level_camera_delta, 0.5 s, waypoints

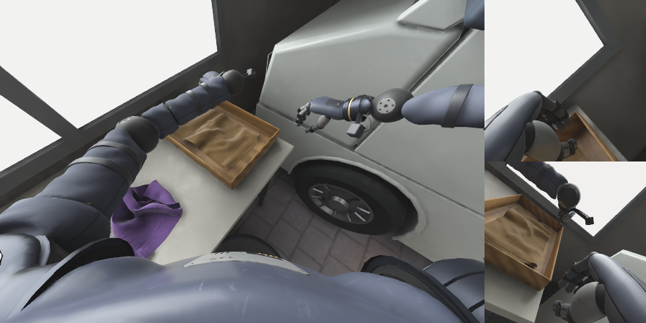R 209 398 391, -20 96 19, -70 -28 66, 20, tips 15 29 125, 21 64 126, 4 64 126, -12 65 122, -28 67 109. L -123 435 625, -24 92 32, 55 40 -73, 20, tips 15 -29 124, 21 -64 125, 4 -65 125, -13 -64 122, -28 -67 109. Base. Head 3 58. Camera 535, 0 85 53, 100 0 0

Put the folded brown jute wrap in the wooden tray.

R495500502500499500500t500500500i500499500l500500500 L442501489500491500501t500500500i500500500m500500500l500499500 B499500463 E499500
